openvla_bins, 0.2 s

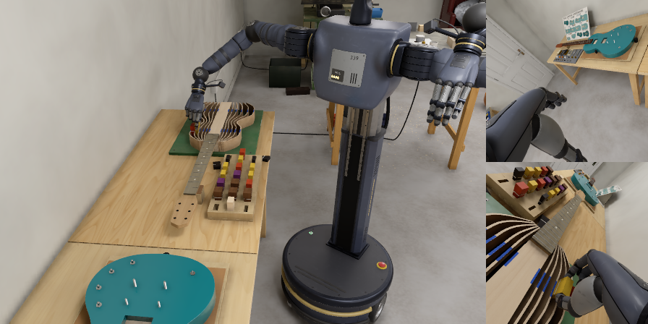R -203 -168 1814, -9 85 51, -12 50 -86, 15, tips 16 26 124, 15 67 125, 7 45 63, -10 43 56, -22 42 51. L 478 -125 977, 3 85 52, 63 -42 66, 96, tips 15 12 123, 21 -106 124, 4 -106 125, -13 -107 122, -28 -104 102. Base. Camera 877, -3 -85 -52

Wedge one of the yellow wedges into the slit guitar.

128 134 134 128 128 128 1 128 128 128 128 128 128 128 128 128 128 128 128 128 128 128 128 128 128 128 128 128 255 128 128 128 128 128 128 128 128 128 128 128 128 128 128 128 128 128 128
